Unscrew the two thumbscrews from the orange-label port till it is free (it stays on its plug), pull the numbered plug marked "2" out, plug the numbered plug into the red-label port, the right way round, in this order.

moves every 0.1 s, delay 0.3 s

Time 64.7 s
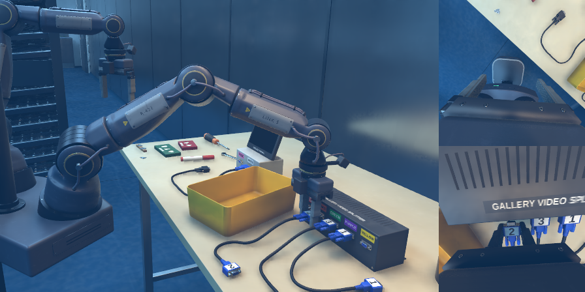C518 R560627483500600500541500409033e487542497 L418567579500600500586500449110e341504563

R491498524
R494499520
R497499514
R498499507
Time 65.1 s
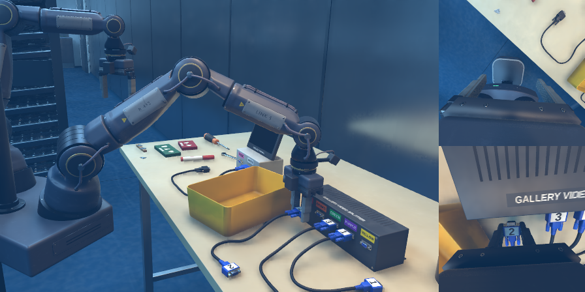C518 R555627491500600500541500409033e484538500 L418567580500600500586500449110e341504563

hold
hold
hold
R502499501501499498500
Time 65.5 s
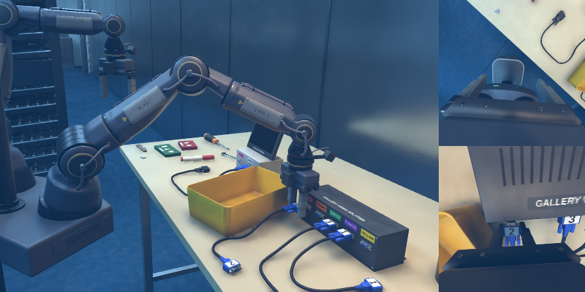C518 R555627496500600500541500409033e483537502 L418567580500600500586500449110e341504563

R504499502501498497500
R504499502501498498500
R504498502
R504499502
R505499503
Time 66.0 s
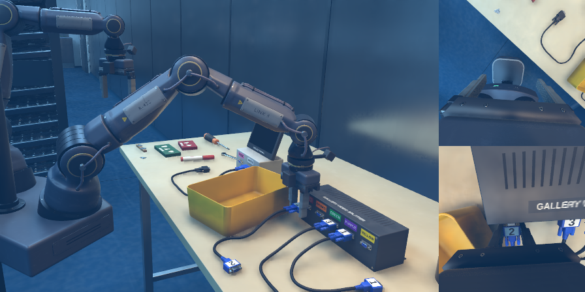C518 R556628496502600501543500410033e483537502 L418567580500600500586500449110e341504563

R507499503
R509499504
R511499505
R512499505
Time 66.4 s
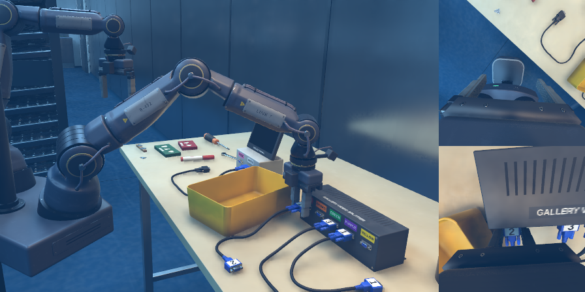C518 R558628497502600501543500410033e484539502 L418567580500600500586500449110e341504563

R510499504
hold
R506499503
R502499501
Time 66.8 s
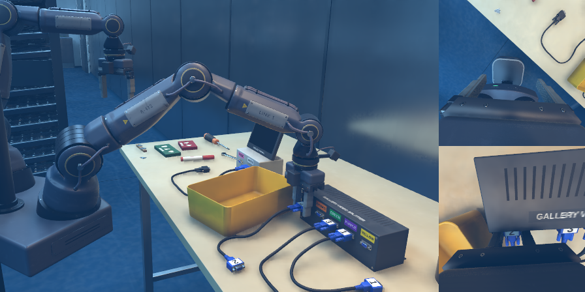C518 R559628498500600501543501410033e486541503 L417567580500600500586500449110e342504563

R499499500
R497499499
hold
hold
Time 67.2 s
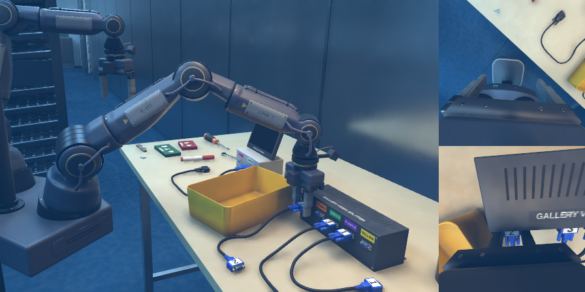C518 R559628498502600501543500410033e485540503 L418567580500600500586500449110e342504563

hold
R497498499500500500511
hold
hold
